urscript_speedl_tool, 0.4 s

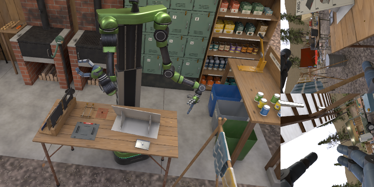R -354 792 1215, -94 -31 11, -33 90 -29, 36, tips 0 -27 146, 12 26 146, -12 26 146. L 507 1406 1512, -60 24 -77, 15 97 20, 126, tips 0 75 145, 12 -74 147, -12 -74 147. Base. Camera 1565, 3 64 77, 100 -4 0

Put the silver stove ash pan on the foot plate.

speedl(in_tool([-0.218, -0.004, -0.105, 0.10, -0.83, -0.13]), a=5) # right
rq_move(183) # right
set_thumb([0.000, 0.000, 0.000]) # right
set_index([0.000, 0.000, 0.000]) # right
set_middle([0.000, 0.000, 0.000]) # right
speedl(in_tool([0.000, 0.000, 0.000, 0.00, 0.00, 0.00]), a=5) # left
rq_move(0) # left
set_thumb([0.000, 0.000, 0.000]) # left
set_index([0.000, 0.000, 0.000]) # left
set_middle([0.000, 0.000, 0.000]) # left
set_base([0.000, 0.000, 0.000])
